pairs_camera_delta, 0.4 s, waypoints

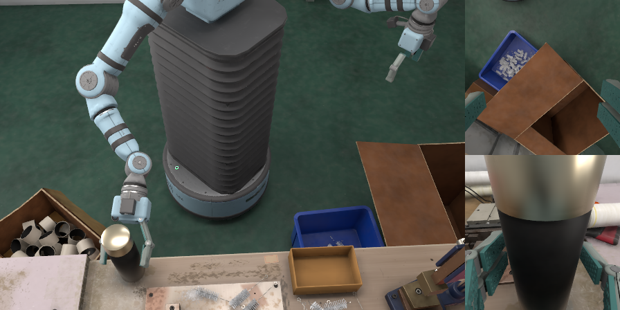R -251 244 951, -6 93 -36, -100 -5 2, 84. L 491 -252 1198, -1 59 81, 67 -60 44, 120. Camera 1022, 1 -59 -81

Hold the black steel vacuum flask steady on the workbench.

R: position x=+0 y=+6 z=+9 rotation rx=+0.1 ry=+0.0 rz=-0.1 grip=-5 | L: position x=+0 y=+0 z=+0
